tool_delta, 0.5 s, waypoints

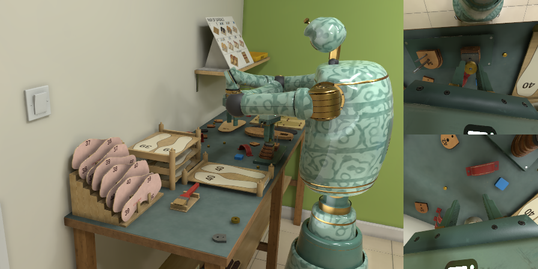R 151 505 1825, 3 100 0, 40 -1 -91, 52. L 302 542 1702, -1 100 -1, -62 -1 -78, 25. Base. Camera 645, 1 30 95, 100 -2 0

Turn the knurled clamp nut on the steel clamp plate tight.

R500500500 L498500499500500631475 B500500500
